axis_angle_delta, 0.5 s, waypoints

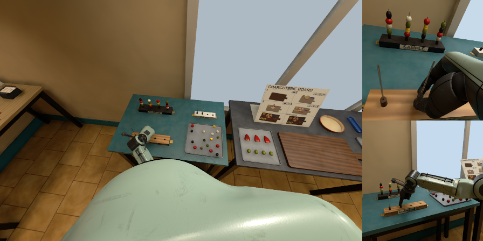R 614 77 67, 29 24 -93, 63 -78 0, 0, tips 20 43 148, 22 70 150, 8 54 76, -13 52 68. Base. Camera 97 -24 927, 53 -19 -83, -34 -94 0

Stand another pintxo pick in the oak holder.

position: 0.0 0.0 -1.3; rotation: 0.01 -0.02 -1.00 0.5; thumb: 0.1 1.0 -0.4; index: 0.2 -1.0 -0.4; middle: 0.0 -0.1 0.0; ring: 0.0 -0.1 0.0
base: 0.0 0.0 0.0
